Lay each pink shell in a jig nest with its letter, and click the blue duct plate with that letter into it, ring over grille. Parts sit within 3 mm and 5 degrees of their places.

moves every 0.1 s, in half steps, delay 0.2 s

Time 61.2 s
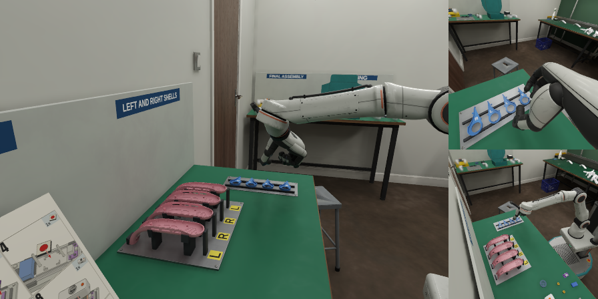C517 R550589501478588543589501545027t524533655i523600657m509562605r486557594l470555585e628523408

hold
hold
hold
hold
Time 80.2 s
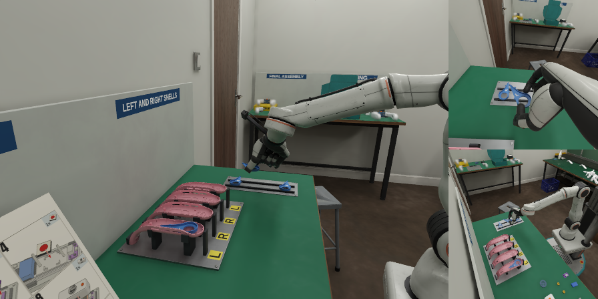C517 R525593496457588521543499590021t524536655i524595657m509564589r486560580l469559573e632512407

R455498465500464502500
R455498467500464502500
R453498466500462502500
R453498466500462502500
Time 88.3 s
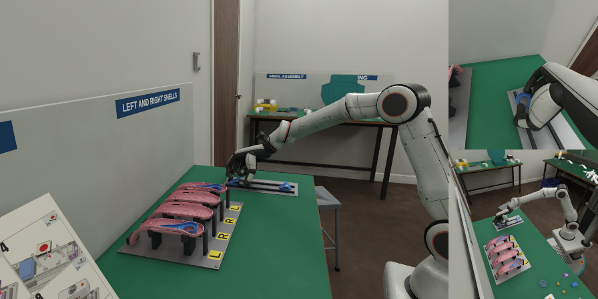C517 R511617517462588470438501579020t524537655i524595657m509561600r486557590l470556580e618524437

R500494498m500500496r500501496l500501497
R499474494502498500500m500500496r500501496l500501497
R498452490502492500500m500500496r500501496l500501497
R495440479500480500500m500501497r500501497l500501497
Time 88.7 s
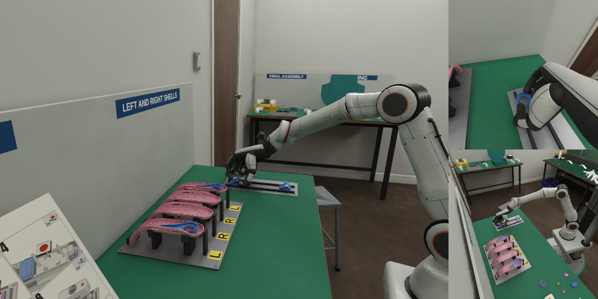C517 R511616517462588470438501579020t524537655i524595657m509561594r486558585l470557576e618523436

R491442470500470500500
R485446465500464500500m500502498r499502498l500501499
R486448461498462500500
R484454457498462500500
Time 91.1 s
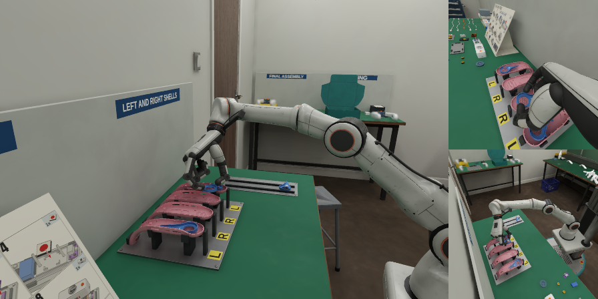C517 R489594450527588461417500444021t524537655i524595657m509563589r486560580l469559572e582552442

hold
hold
hold
hold
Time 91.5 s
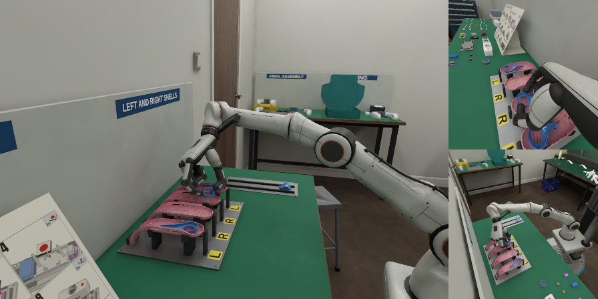C517 R489597449529588462421500439021t524537655i524595657m509563589r486560580l469559572e580556442

hold
R504498501
hold
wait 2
R502500502500500502500
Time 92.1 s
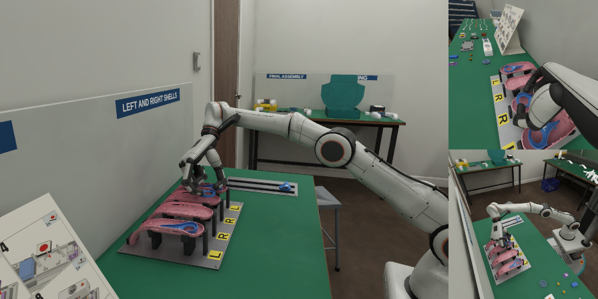C517 R489597450529588462421500439021t524537655i524595657m509563589r486560580l469559572e580555443

R503502505501500506500
R503508505
R502512500500500502500
R502516500
R502514498
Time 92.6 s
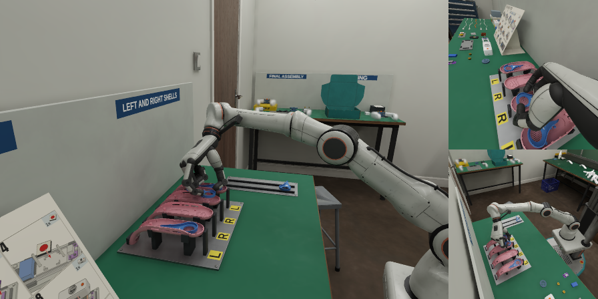C517 R489599450527588462421498439021t524537655i524595657m509563589r486560580l469559572e582553442

hold
hold
R502498500
hold
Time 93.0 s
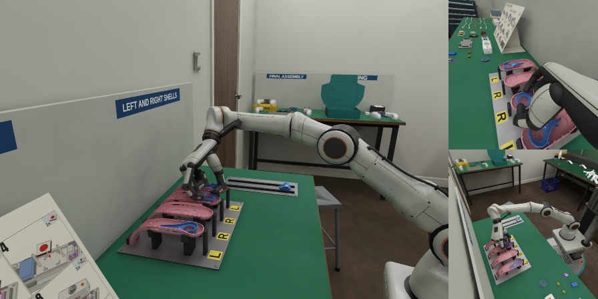C517 R489601450527588462421498439021t524537655i524595657m509563589r486560580l469559572e582553442

Rt500504499i500496498r500501499
Rt500501500i500499500
Rt500499500i500501500r500499500
Ri500502500r500499500
Rt500497500i500503500
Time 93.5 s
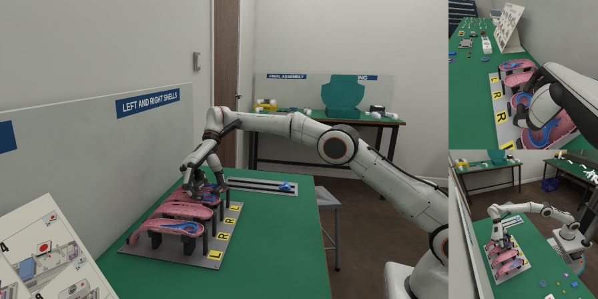C517 R489601450527588462421498439022t524536655i524596657m509563589r486560580l469559572e582553442

Ri500503500m500499506r500499505l501498504
Rt499498500m500498510l500498504
Rm500498510r500496506l501497508
Rm500500508r500499508l500499505
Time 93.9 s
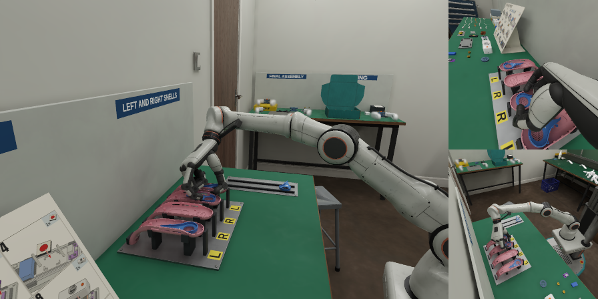C517 R489601450527588462421498439025t524534655i524599657m509562595r486559584l469558576e582553442

Rm500501506r500500506l500500504
Rr500501505l501500502
Rm500500502l501500502
Rr500500502l501500502
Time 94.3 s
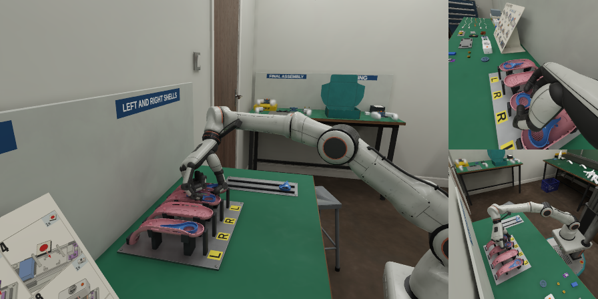C517 R489601450527588462421498439026t523533655i524599657m509562605r486557592l470556582e582553442

R502494500t500499500i500501500l500500502
R504476501l500499502
R508456503500504500500
R525458518500514500500
R547470536500524500500
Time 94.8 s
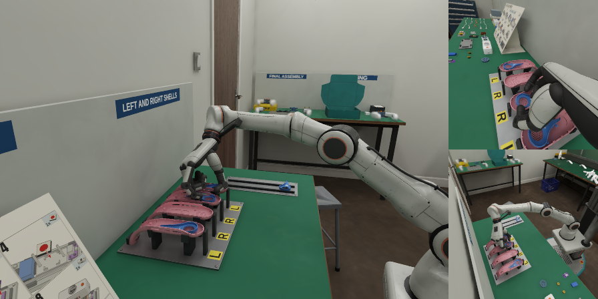C517 R489598451527588462420498439027t523533655i524600657m509562605r486557594l469555584e582553442

R561484548500532500500
R565492549500536500500
R567498549500536500500
R567498549500536500500
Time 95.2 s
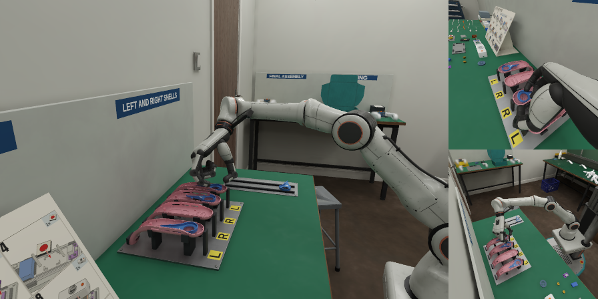C517 R499592458520588457410498456027t523533655i524600657m509562605r486557594l469555585e597536440

R567498549500536500500
R567498549500536500500
R567498549502536500500
R567498549502536498500
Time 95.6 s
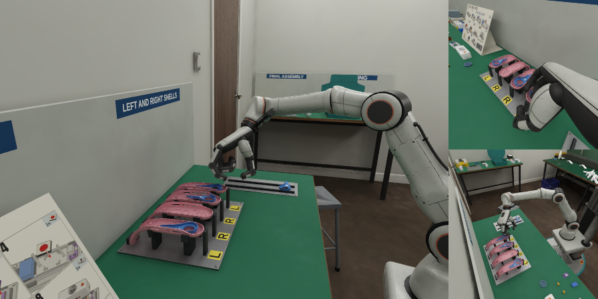C517 R512592469507587452402498482027t523533655i524600657m509562605r486557594l469555585e613525435

R568498547500534498500
R568498547500534498500
R568498547502536498500
R566498547502536498500
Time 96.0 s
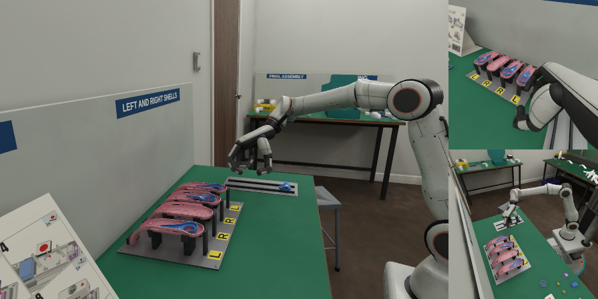C517 R526592479493587451401498510027t523533655i524600657m509562605r486557594l469555585e625518429

R566502545500534498500
R564504544500534498500
R560512542500536498500
R559522540500536498500
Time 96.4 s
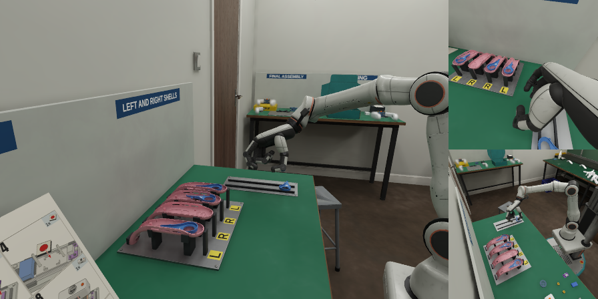C517 R540593490481587455407499537027t523533655i524600657m509562605r486557594l469555585e633515422

R553536535500534498500
R549544534502534498500
R548550532502536498500
R546550529502534498500
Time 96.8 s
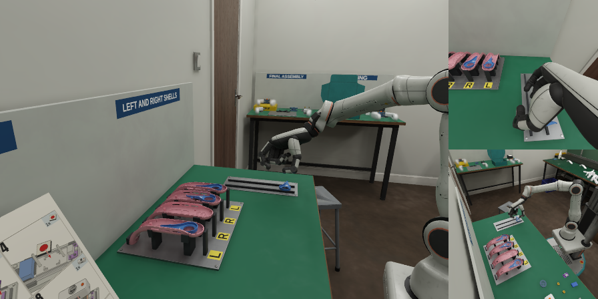C517 R551599499470587461420500560027t523533655i524600657m509562605r486557594l469555585e638513417

R535542522500528498500
R522528516500520498500
R511516508502510498500
hold
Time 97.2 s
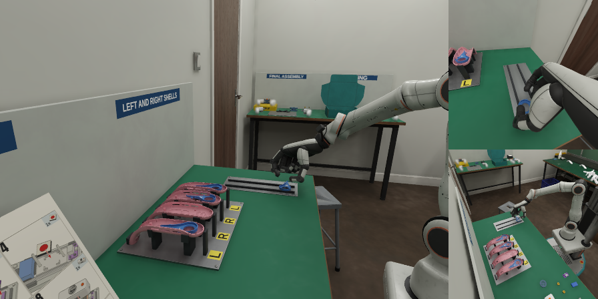C517 R560609506461587469438500578027t523533655i524600657m509562605r486557594l469555585e640513414

hold
hold
hold
hold
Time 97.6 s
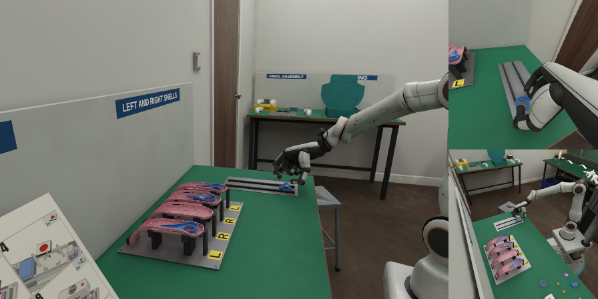C517 R560610506461587470439500579027t523533655i524600657m509562605r486557594l469555585e640512413

hold
R498498498
hold
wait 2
R500514498
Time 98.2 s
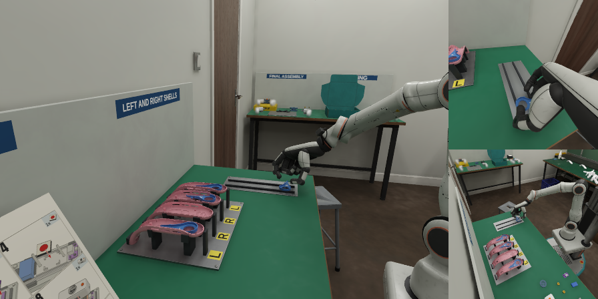C517 R560610506462587470439500579027t523533655i524600657m509562605r486557594l469555585e640512413

R499528496
R499530496498500500500
R500524498
R502514498
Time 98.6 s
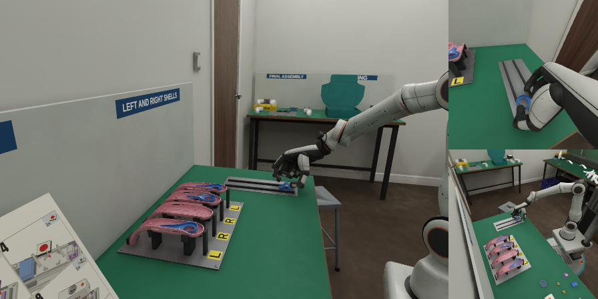C517 R560615505462587470438500579027t523533655i524600657m509562605r486557594l469555585e639513415

R502504498
hold
hold
Rt501505500i500497500
Rt501507500i500495500
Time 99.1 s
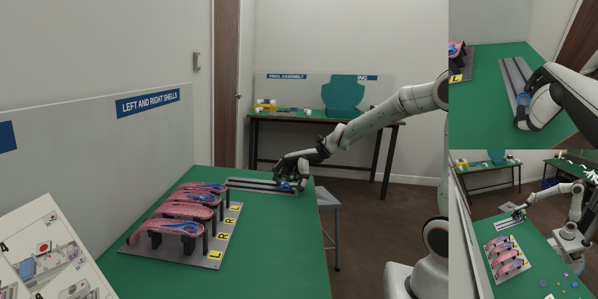C517 R560616505462587470439500579027t523533655i524600657m509562605r486557594l469555585e639513416

Ri500495500
Ri500495500
Rt499499499i500498499
Rt500501498i501496498m500500497r500500497l501501498
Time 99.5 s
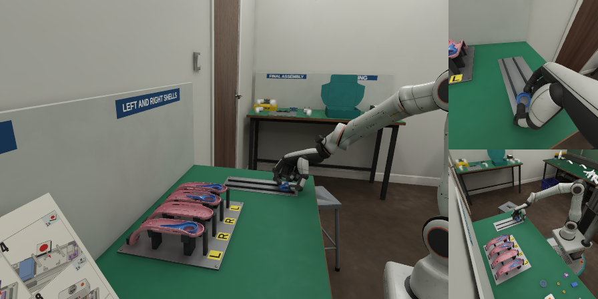C517 R560616505462587470439500579020t524538655i524596657m509562605r486557594l469555585e639513416

Rt500503498m500500495r500500496l501501496
Rt500504499r500500496
Rt500506499i500495499m500500495r500500496l501501496
Rm500500496r500500496l501501497
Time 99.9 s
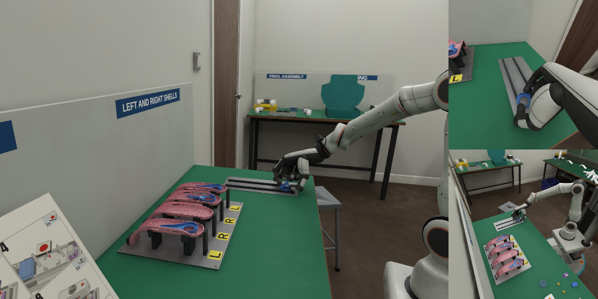C517 R560616505462587470439500579021t524536654i524595656m509562601r486557590l470556581e639513416

Ri501495498m500500496r500501496l501501497
R500494500t501505499m500500496r500501496l500501497
R496474497500498500500m500500496r499501496l500500497
R491450491500494500500m500500496r499501496l500501497
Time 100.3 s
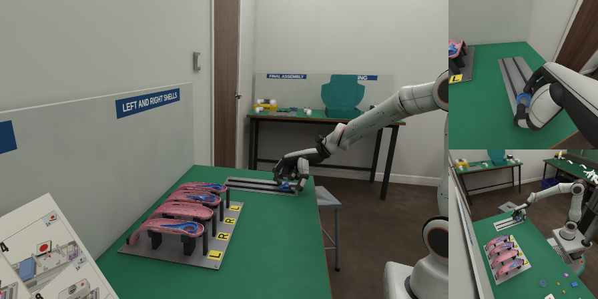C517 R560616505462587470439500579021t524537655i524595657m509562595r486558585l470558577e639513416

R479434478500482500500t500505498m500501496l500501497
R466426468500470500500r500502498
R458428461500464500500m500502498r500502498l500501498
R452436456500462500500
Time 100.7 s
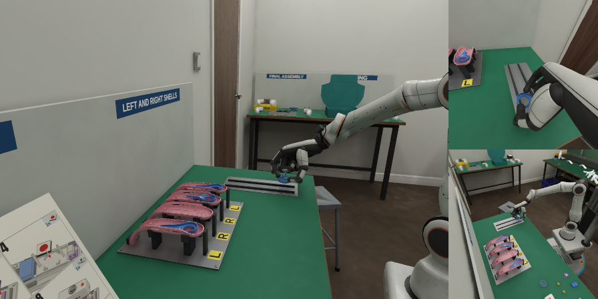C517 R556603501466587466429500571021t524537655i524595657m509563590r486559581l469559573e640512413

R445454449498462500500
R438470444498462500500
R435484439498464502500
R431494435498464502500
